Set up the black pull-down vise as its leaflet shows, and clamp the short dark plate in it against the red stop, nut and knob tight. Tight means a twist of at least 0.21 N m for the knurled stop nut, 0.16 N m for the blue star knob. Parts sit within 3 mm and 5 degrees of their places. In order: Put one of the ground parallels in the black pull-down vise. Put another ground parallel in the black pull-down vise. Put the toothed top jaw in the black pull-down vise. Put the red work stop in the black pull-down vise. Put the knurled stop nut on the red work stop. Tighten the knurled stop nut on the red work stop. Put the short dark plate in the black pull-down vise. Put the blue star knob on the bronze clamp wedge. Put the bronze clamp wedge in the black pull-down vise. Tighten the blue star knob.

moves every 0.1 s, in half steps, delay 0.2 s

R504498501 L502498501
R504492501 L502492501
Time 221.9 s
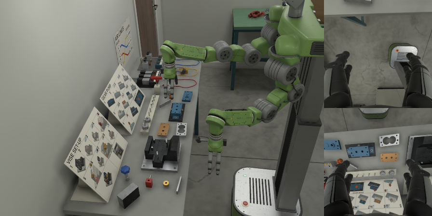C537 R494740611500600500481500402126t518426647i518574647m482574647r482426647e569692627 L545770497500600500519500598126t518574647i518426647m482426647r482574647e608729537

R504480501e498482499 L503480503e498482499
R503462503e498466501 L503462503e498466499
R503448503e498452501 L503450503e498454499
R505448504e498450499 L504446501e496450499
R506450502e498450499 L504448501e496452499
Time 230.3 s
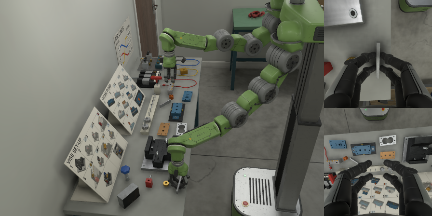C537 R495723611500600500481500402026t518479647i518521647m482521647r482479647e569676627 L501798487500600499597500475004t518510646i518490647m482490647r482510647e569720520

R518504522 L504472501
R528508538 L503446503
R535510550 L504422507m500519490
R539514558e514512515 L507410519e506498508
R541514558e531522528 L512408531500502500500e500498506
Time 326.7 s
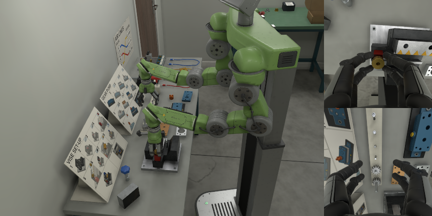C537 R458771624500600499599499487070t518457647i518543647m482543647r482457646e531715599 L474775520501600500510499599021t518518647i518482646m482482646r482518646e548715498

Lt500497500i500503500m500502500r500498500
Lt500495500i500505500m500504500r500495500
L501500498500502500500t500495500m500504500
Lt500495500i500505500m500504500r500495500
L502498499500502500500t500495500i500505500m500504500r500495500
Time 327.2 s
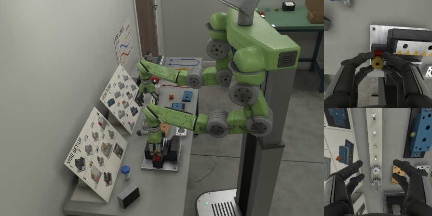C537 R458771624500600500599499487070t519457647i518543647m482543647r482457646e531715599 L474775521500600500511500599014t518515647i518485647m482484646r482516646e548715498

L502498499500512500500t500495500i500505500m500505500r500495500
L502498499502552501500t500495500i500505500m500505500r500495500
L502498499502596501500t500494500i500505500m500505500r500495500
L502500499500618500500i500501500m500506500r500499500
L502500499500622500500i500500499m500507499
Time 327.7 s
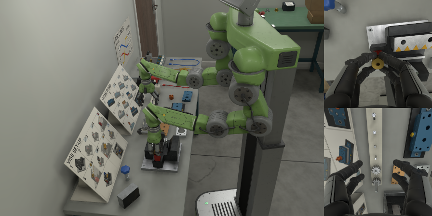C537 R458771624500600499599499487070t519457647i518543647m482543647r482457646e531715599 L474775521500600501545499589001t519508647i518491647m482489647r482510647e548716498

L502500499500624500500t500495497i500508497m500507497r500492497
L502500499502624501500t500488494i500518492m500516492r500482492
L502500499502624501500t499482490i500527486m500524486r500474486
L502500499500624500500t499482490i500527485m500524486r500474485
L502498499500624500500
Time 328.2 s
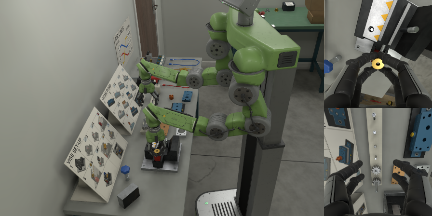C537 R458771624500600500599499487070t519457647i518543647m482543647r482457646e531715599 L474775520500600501600500501000t520501645i518494646m482494646r482506646e548720498

L502498499500624500500
L502498499502624501500t498488493
L502498499500624500500
L502498499500624500500
L502498499500624500500
